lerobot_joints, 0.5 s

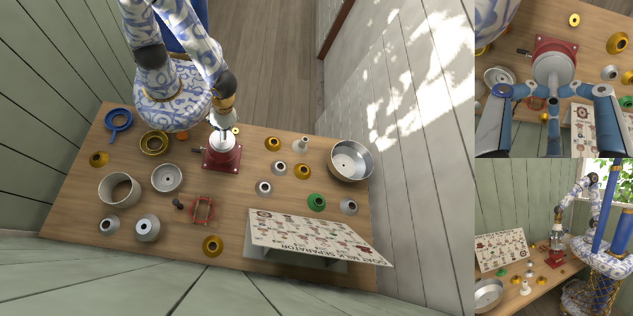R joints -33 11 28 130 -8 41 -7, 230 279 242, -1 -1 -100, 28 96 -1, 14, tips 0 -16 131, 13 7 131, -13 7 131. Torso joints 573. Base. Camera 622 351 942, -39 0 -92, -16 99 6
{"j1.pos": -32.8, "j2.pos": 11.3, "j3.pos": 27.8, "j4.pos": 130.2, "j5.pos": -8.0, "j6.pos": 40.5, "j7.pos": -7.5, "grip.pos": 10, "thumb_x.pos": 0.0, "thumb_y.pos": -16.1, "thumb_z.pos": 130.6, "index_x.pos": 12.8, "index_y.pos": 7.4, "index_z.pos": 131.0, "middle_x.pos": -12.6, "middle_y.pos": 7.1, "middle_z.pos": 130.6, "t1.pos": 573.1, "forward.pos": 0.0, "left.pos": 0.0, "turn_left.pos": 0.0}

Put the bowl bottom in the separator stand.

{"j1.pos": -39.0, "j2.pos": 20.0, "j3.pos": 21.7, "j4.pos": 132.6, "j5.pos": -14.7, "j6.pos": 29.8, "j7.pos": -1.4, "grip.pos": 0, "thumb_x.pos": 0.0, "thumb_y.pos": -5.4, "thumb_z.pos": 123.7, "index_x.pos": -3.2, "index_y.pos": 1.2, "index_z.pos": 119.1, "middle_x.pos": 3.2, "middle_y.pos": 0.0, "middle_z.pos": 117.7, "t1.pos": 573.7, "forward.pos": 0.0, "left.pos": 0.0, "turn_left.pos": 0.0}
